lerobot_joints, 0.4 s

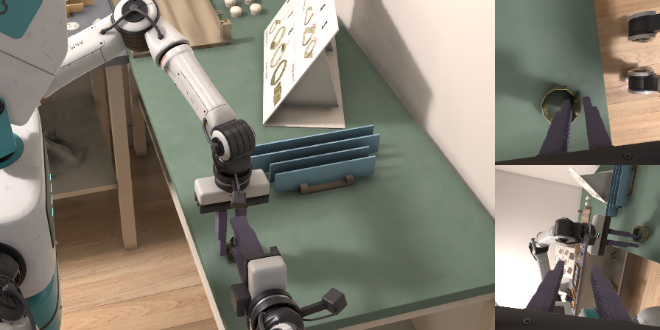R joints 40 47 -8 99 -50 86 -138, 426 -162 1074, -4 98 -18, 1 -18 -98, 44. L joints 111 18 -117 93 -69 70 -20, 459 62 827, -2 -1 -100, -100 -6 2, 20. Torso joints 262. Camera 221 -1030 1970, 18 74 -64, 98 -22 3
{"right_j1.pos": 40.2, "right_j2.pos": 46.6, "right_j3.pos": -7.7, "right_j4.pos": 99.5, "right_j5.pos": -50.2, "right_j6.pos": 86.3, "right_j7.pos": -138.3, "right_grip.pos": 34, "left_j1.pos": 110.5, "left_j2.pos": 17.6, "left_j3.pos": -117.2, "left_j4.pos": 92.9, "left_j5.pos": -69.1, "left_j6.pos": 69.6, "left_j7.pos": -19.6, "left_grip.pos": 16, "t1.pos": 262.4}

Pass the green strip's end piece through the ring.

{"right_j1.pos": 40.0, "right_j2.pos": 46.6, "right_j3.pos": -7.7, "right_j4.pos": 99.5, "right_j5.pos": -50.3, "right_j6.pos": 86.3, "right_j7.pos": -138.4, "right_grip.pos": 34, "left_j1.pos": 116.9, "left_j2.pos": 18.5, "left_j3.pos": -113.4, "left_j4.pos": 91.5, "left_j5.pos": -63.1, "left_j6.pos": 76.5, "left_j7.pos": -22.0, "left_grip.pos": 16, "t1.pos": 263.4}
